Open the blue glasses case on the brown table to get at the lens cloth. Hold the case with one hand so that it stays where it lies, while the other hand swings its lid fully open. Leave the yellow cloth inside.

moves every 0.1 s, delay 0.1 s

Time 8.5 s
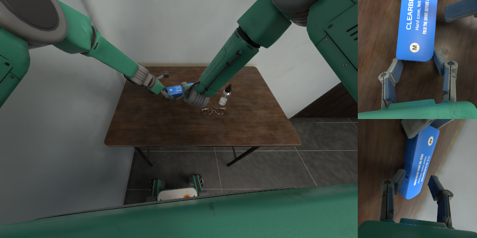C556 R506615376479559578484419557046e555507322 L484622378551581529550500413059e436514310

L500500498
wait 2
R499502503500501500500
R498504506
R497504508500501500500
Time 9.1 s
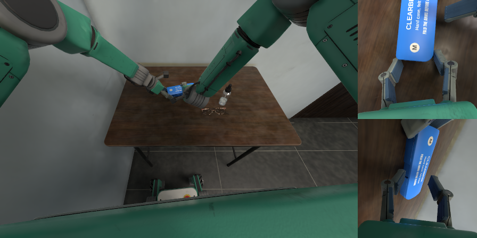C556 R506616377480559578485419557046e554509322 L484623378551581530550500413059e436514310

R497502507 L500500499
R498500505
R499499504
R500497502
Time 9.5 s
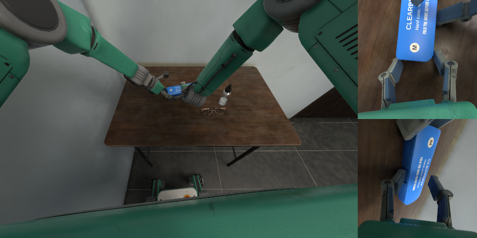C556 R505617380480559578485419557046e553510323 L484623379551581530550500413059e436514310

R500495501
R500494500
R500493500
R500493500
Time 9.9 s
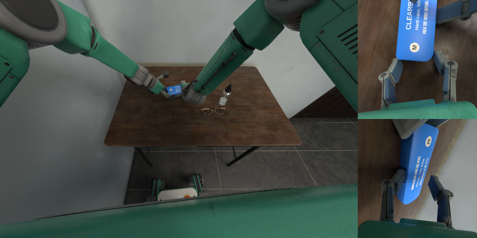C556 R505616380480559578485419557047e554509322 L484622379551581530550500414059e436514310

R499491501
R499491501
R499490501
R499488503
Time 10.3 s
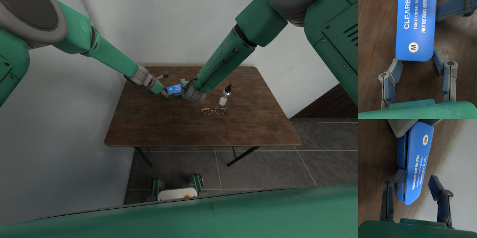C556 R505613380480559578485419557047e554507322 L483622379551581530551500414059e436514310

R499486505
R499484509
R498484511
R497484514
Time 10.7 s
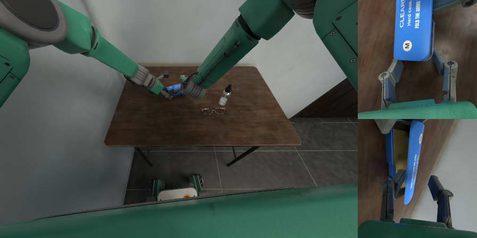C556 R504608383480559578485419557046e554502320 L484623379551581530550500413058e436514310

R495486516
R495490518
R495493519
R496498518
